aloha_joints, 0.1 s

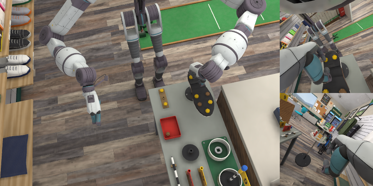R joints 16 53 -9 118 19 -56 39, 664 -415 992, 37 -7 -93, 93 -7 37, 13, tips 24 35 134, 26 82 136, 9 54 93. L joints 79 42 -78 97 104 -100 -112, 562 168 966, 7 -2 -100, 97 23 6, 17, tips 24 -32 133, 26 -85 136, 9 -55 93. Torso joints 547. Base. Camera 1260 -234 2255, -48 5 -88, 25 97 -8
[1.375, 0.741, -1.361, 1.694, 1.822, -1.745, -1.954, 0.15, 0.024, -0.032, 0.133, 0.026, -0.085, 0.136, 0.009, -0.055, 0.093, 0.273, 0.926, -0.150, 2.065, 0.338, -0.976, 0.686, 0.11, 0.024, 0.035, 0.134, 0.026, 0.082, 0.136, 0.009, 0.054, 0.093, 0.547, 0.000, 0.000, 0.000]

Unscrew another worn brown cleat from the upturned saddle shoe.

[1.380, 0.716, -1.333, 1.548, 1.832, -1.750, -1.977, 0.15, 0.025, -0.032, 0.134, 0.026, -0.085, 0.136, 0.009, -0.055, 0.092, 0.277, 0.925, -0.152, 2.061, 0.339, -0.976, 0.684, 0.11, 0.024, 0.035, 0.134, 0.025, 0.081, 0.136, 0.009, 0.054, 0.092, 0.547, 0.000, 0.000, 0.000]
